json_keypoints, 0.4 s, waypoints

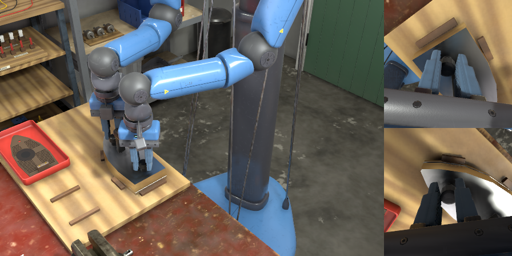R 411 -173 866, 0 0 -100, -52 86 0, 23. L 468 -26 865, 0 0 -100, 51 -86 0, 23. Base. Camera 1129 570 1623, -67 -45 -59, -55 84 -1
{"right": {"points": [410.9, -173.6, 985.8, 421.9, -191.9, 865.8, 399.7, -155.1, 865.9]}, "left": {"points": [467.6, -26.0, 985.0, 478.8, -44.7, 865.0, 456.7, -7.7, 864.9]}, "base": [0.0, 0.0, 0.000]}

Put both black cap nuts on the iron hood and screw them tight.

{"right": {"points": [415.6, -177.3, 987.4, 442.3, -188.9, 867.4, 388.9, -165.4, 867.4]}, "left": {"points": [463.6, -22.2, 985.5, 490.4, -33.9, 865.6, 437.3, -10.6, 865.5]}, "base": [0.0, 0.2, 0.000]}
